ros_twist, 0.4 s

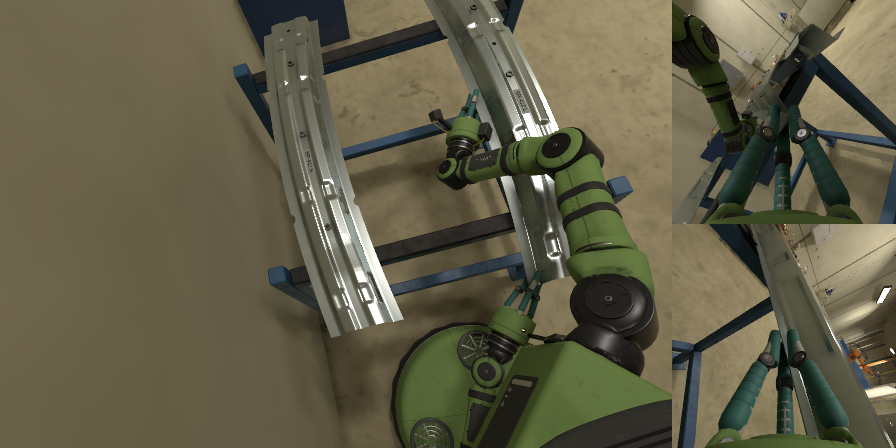R 449 -665 785, 24 -97 -4, 3 -3 100, 9. L 130 -307 787, 2 -100 9, -90 -6 -43, 12. Camera 286 -8 1731, 29 -19 -94, -84 -53 -16

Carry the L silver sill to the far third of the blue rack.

right_twist: {linear: {x: 0.000, y: 0.000, z: -0.011}, angular: {x: 0.01, y: -0.01, z: 0.00}}
right_gripper: {position: 0.000}
left_twist: {linear: {x: 0.000, y: 0.000, z: -0.006}, angular: {x: 0.00, y: 0.00, z: 0.00}}
left_gripper: {position: 0.000}
